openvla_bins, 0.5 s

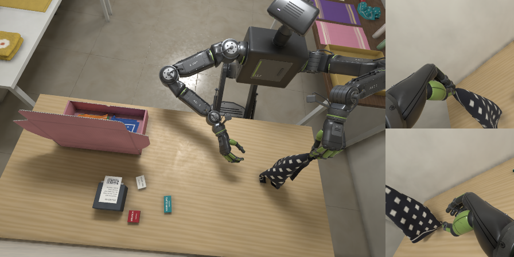R 234 127 1015, 84 48 25, -34 83 -44, 24, tips 15 27 125, 21 66 125, 4 66 125, -12 67 122, -27 69 109. L 443 91 776, -14 66 73, 16 -72 68, 0, tips 15 -41 125, 21 -52 126, 4 -50 126, -13 -47 122, -27 -49 110. Base. Camera 1082, 10 -42 -90

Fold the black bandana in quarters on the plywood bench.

128 128 128 128 128 128 65 128 128 128 128 128 128 128 128 128 128 128 128 128 128 128 114 92 107 121 125 125 0 128 128 128 128 128 128 128 128 128 128 128 128 128 128 128 128 128 128
